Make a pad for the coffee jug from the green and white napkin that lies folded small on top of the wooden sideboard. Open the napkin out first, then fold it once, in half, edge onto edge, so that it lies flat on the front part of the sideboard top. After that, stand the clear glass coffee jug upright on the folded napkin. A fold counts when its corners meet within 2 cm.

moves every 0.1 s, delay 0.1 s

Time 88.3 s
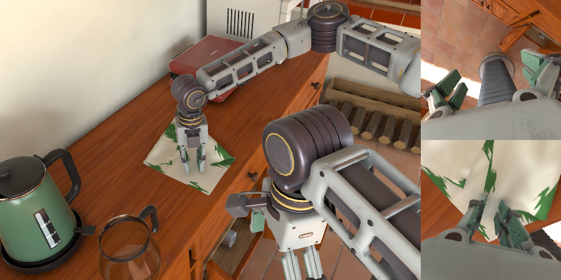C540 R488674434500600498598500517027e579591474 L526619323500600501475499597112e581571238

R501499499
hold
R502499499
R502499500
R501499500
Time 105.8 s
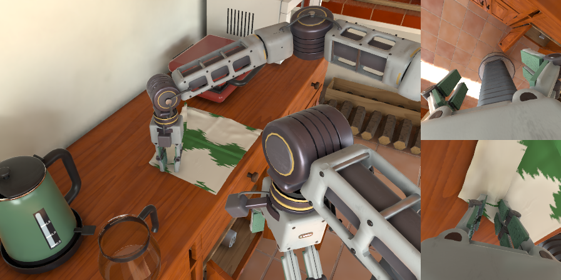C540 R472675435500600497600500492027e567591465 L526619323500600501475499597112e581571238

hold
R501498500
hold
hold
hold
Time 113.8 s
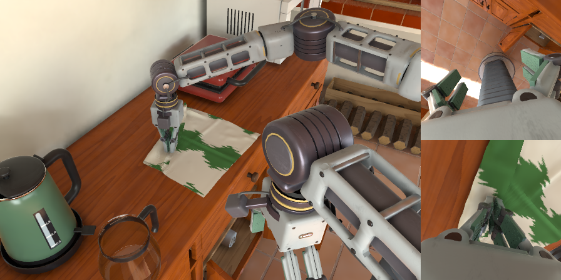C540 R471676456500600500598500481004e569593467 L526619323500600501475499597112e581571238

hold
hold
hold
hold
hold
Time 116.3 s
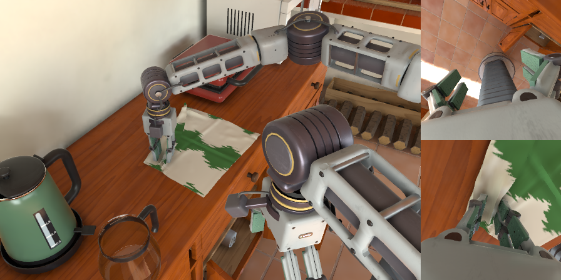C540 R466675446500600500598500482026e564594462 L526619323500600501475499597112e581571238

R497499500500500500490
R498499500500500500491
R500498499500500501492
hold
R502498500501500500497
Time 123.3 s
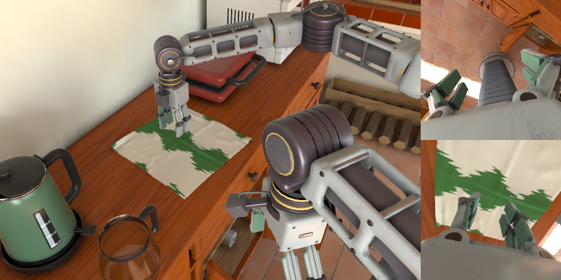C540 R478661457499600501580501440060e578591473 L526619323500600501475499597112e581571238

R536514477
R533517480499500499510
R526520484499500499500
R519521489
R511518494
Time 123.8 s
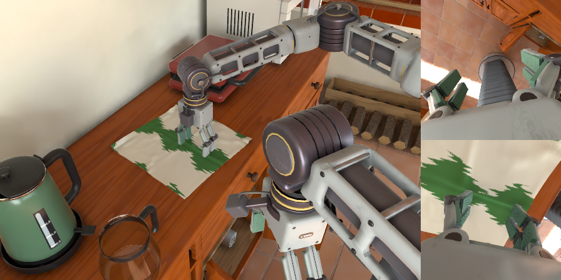C540 R492672448500600501580501440078e587593479 L526619323500600501475499597112e581571238

R506512497
R503506498
hold
hold
hold
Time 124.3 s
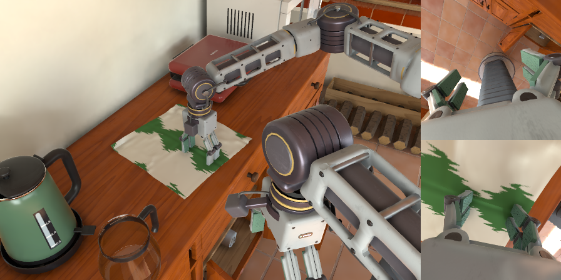C540 R494676447500600500580500440078e587594479 L526619323500600501475499597112e581571238

hold
hold
R500498499
hold
hold
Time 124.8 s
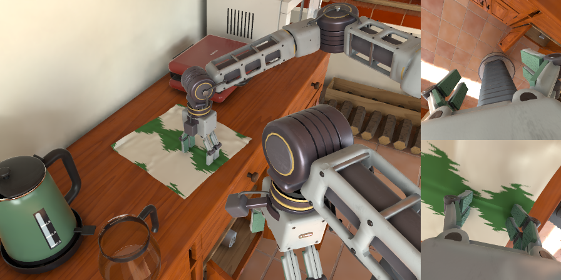C540 R493676447500600500580500440078e587594479 L526619323500600501475499597112e581571238

hold
hold
hold
R501499500
hold
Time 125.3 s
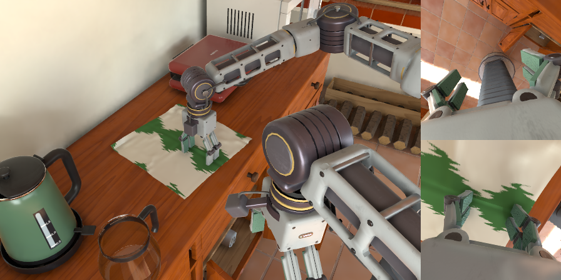C540 R493676447500600500580500440078e587594479 L526619323500600501475499597112e581571238

R501499499
R501499499
hold
R502499500
R502500499
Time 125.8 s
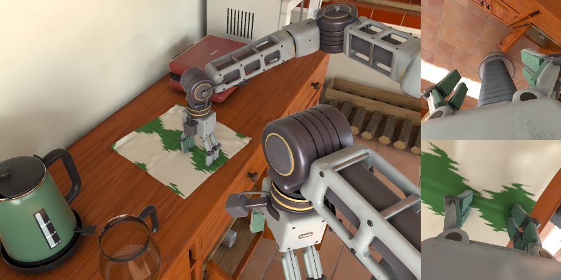C540 R493676447500600500580500440078e587594479 L526619323500600501475499597112e581571238

hold
R501499499
R501499500
hold
R501498499
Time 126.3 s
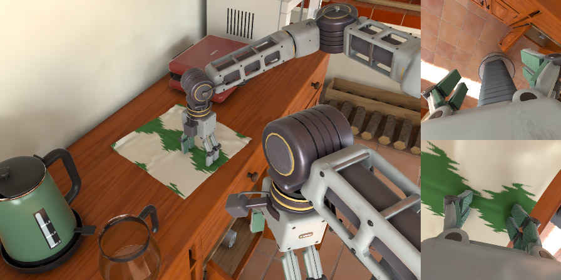C540 R493677447500600500580500440079e587594479 L526619323500600501475499597112e581571238

hold
hold
R502498500
hold
hold
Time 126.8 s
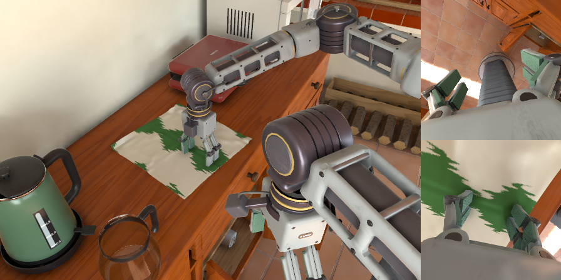C540 R493677447500600500580500440078e587594479 L526619323500600501475499597112e581571238

hold
R502499499
R505499497500498500500
R509499494500495500500
R512499492500494500500
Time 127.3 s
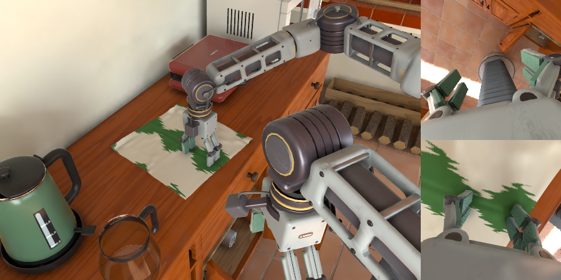C540 R495677446500600500583500444079e588594479 L526619323500600501475499597112e581571238

R513499492500494500500
R512499493500495500500
R510498494500495500500
R507492496
R503485499
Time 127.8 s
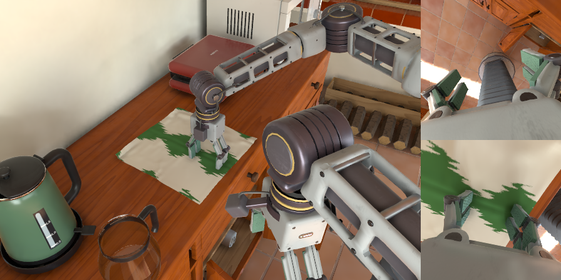C540 R500676443500600500587500450078e591595481 L526619323500600501475499597112e581571238

R499479504
R498476509500500500492
R496471515
R493468523500501500482
R489475536
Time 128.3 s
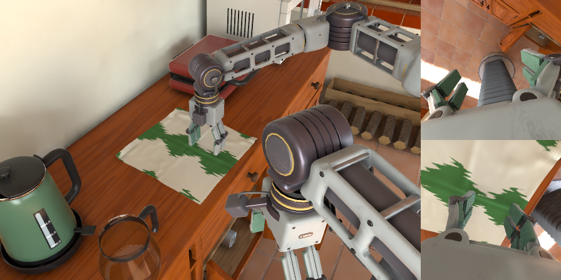C540 R498663450499600500586500450062e594594482 L526619323500600501475499597112e581571238

R485485548500501500489
R483492554
R482495556501501500489
R482495556
R483495554501501500489
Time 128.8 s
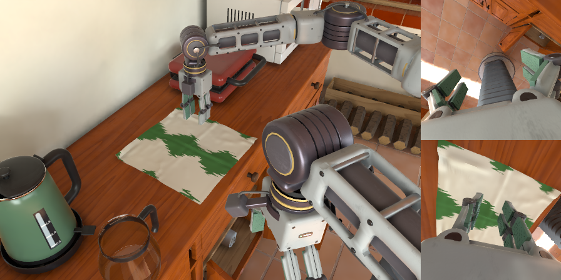C540 R488659478500600499586499448041e590593480 L526619323500600501475499597112e581571238

R485499550e477496487 Le498501503
R487504546501501501493e474496485
R487507541
R489510535502501501497
R492510527
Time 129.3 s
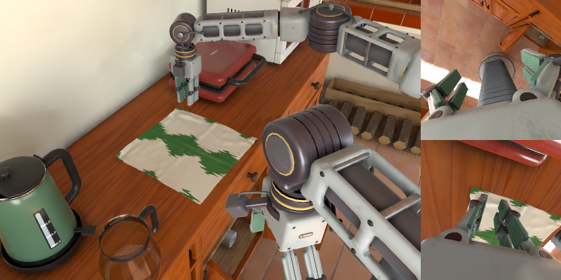C540 R481662503500600499585499447022e578592473 L526619323500600501475499597112e581571238

R494507520501501501500
R497503511
hold
R502498500
R503498499501500500500
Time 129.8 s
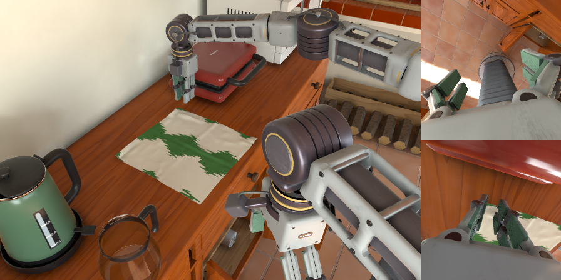C540 R479665509500600500584500446022e572594469 L526619323500600501475499597112e581571238

R503498499501500500504
R501507498
R499518498500501500500
R499522498
R500517498
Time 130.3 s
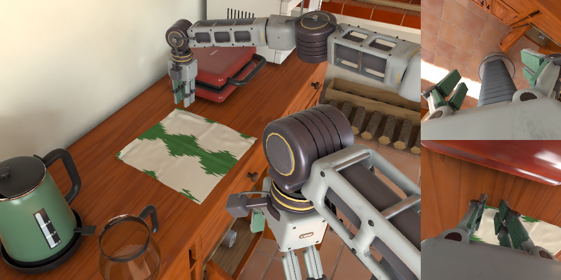C540 R478672508500600500584500445026e569597467 L526619323500600501475499597112e581571238

R502509499
hold
hold
hold
hold
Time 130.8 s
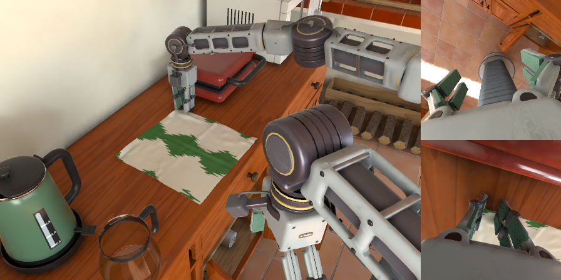C540 R478675509500600500584500445026e569598466 L526619323500600501475499597112e581571238

hold
hold
R504497498
R504497497
hold
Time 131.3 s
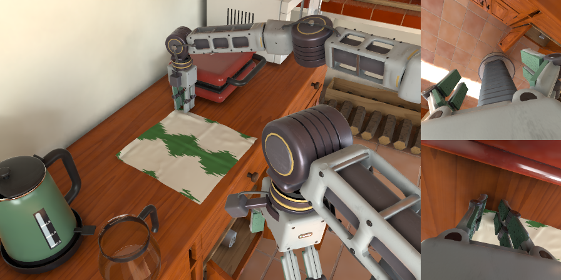C540 R478675508500600500584500445026e570598467 L526619323500600501475499597112e581571238

hold
hold
R502498499
hold
hold
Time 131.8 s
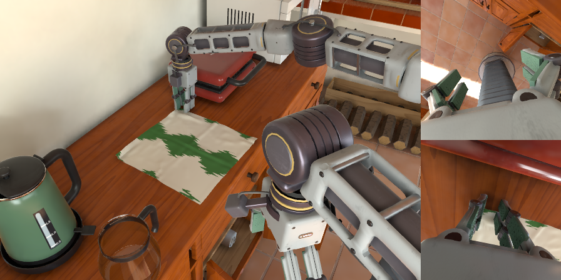C540 R478675508500600500584500445026e569598467 L526619323500600501475499597112e581571238

R503499498
hold
hold
R502498499
R502499499
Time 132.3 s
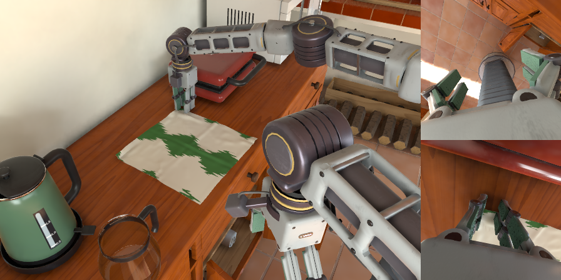C540 R478675508500600500584500445026e569598467 L526619323500600501475499597112e581571238

hold
R502498498
hold
hold
hold
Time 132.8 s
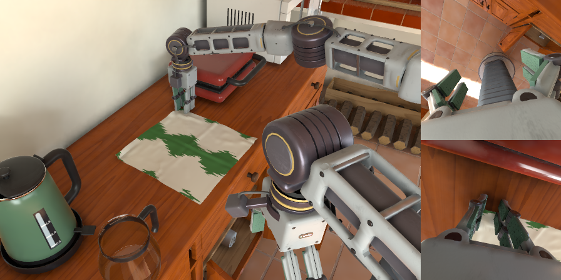C540 R478676508500600500584500445026e569598467 L526619323500600501475499597112e581571238

hold
hold
hold
hold
R503499498500500500490
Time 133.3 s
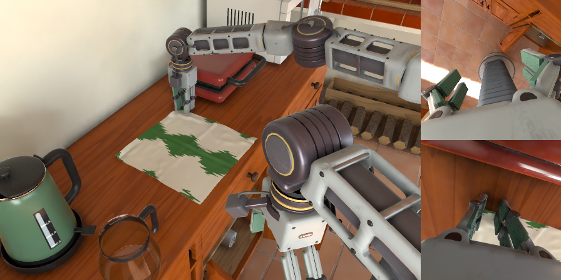C540 R478676508500600500584500445026e569598467 L526619323500600501475499597112e581571238

R503499498500500500490
R503499498500500500490
R503499499500500500492
R503500499
R503499499501500500497
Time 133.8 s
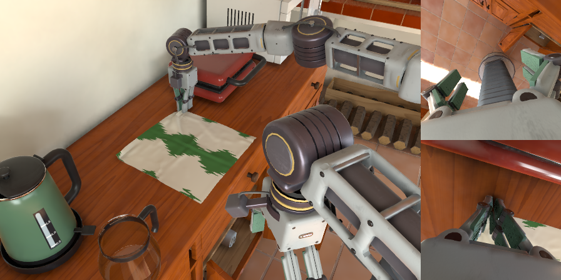C540 R478676508500600500584500445006e569598467 L526619323500600501475499597112e581571238

hold
R502499499
hold
hold
hold
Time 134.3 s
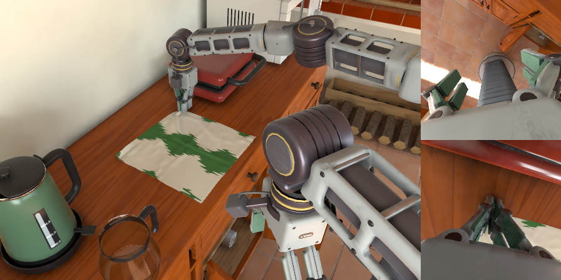C540 R478676508500600500584500446002e570598467 L526619323500600501475499597112e581571238

hold
hold
hold
R502499499500500500500
hold
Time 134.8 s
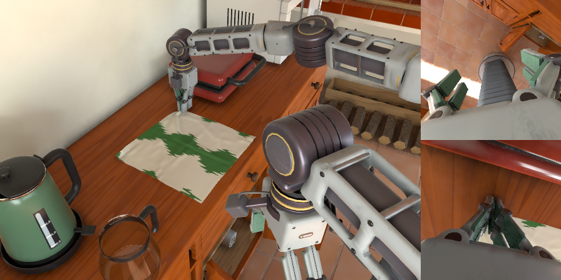C540 R478676508500600500584500446002e569598467 L526619323500600501475499597112e581571238

hold
hold
hold
hold
hold
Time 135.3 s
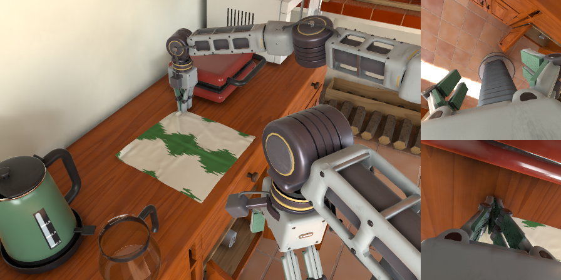C540 R478676508500600500584500446002e569598467 L526619323500600501475499597112e581571238

hold
hold
hold
hold
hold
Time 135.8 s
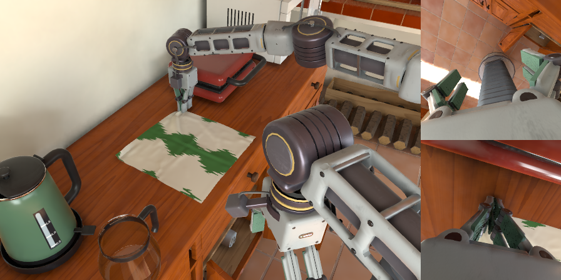C540 R478676508500600500584500446002e569598467 L526619323500600501475499597112e581571238

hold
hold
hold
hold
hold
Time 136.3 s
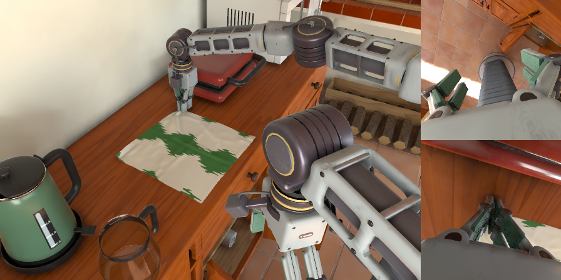C540 R478676508500600500584500446002e569598467 L526619323500600501475499597112e581571238

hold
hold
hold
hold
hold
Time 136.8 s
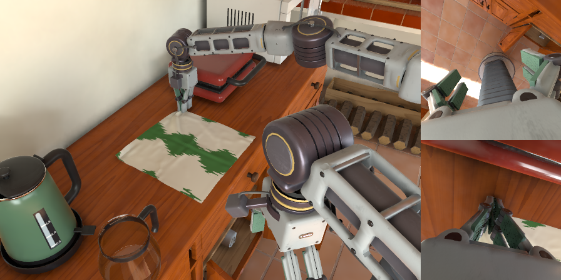C540 R478676508500600500584500446002e569598467 L526619323500600501475499597112e581571238

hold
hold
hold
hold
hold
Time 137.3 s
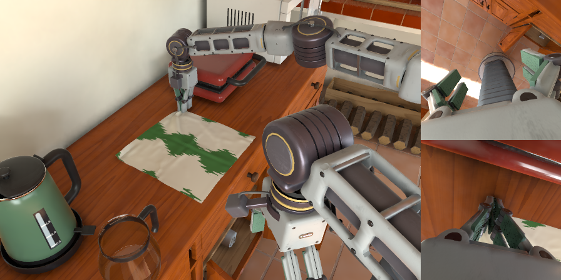C540 R478676508500600500584500446002e569598467 L526619323500600501475499597112e581571238

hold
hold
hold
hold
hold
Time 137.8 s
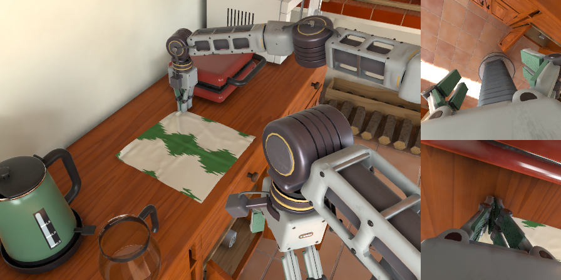C540 R478676508500600500584500446002e569598467 L526619323500600501475499597112e581571238

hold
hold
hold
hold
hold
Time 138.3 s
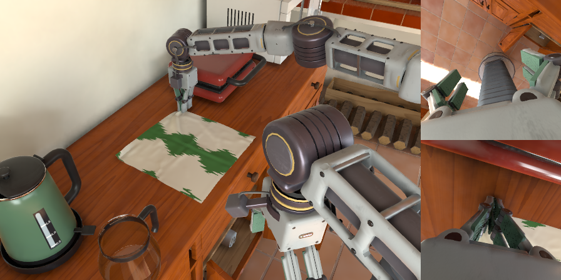C540 R478676508500600500584500446002e569598467 L526619323500600501475499597112e581571238

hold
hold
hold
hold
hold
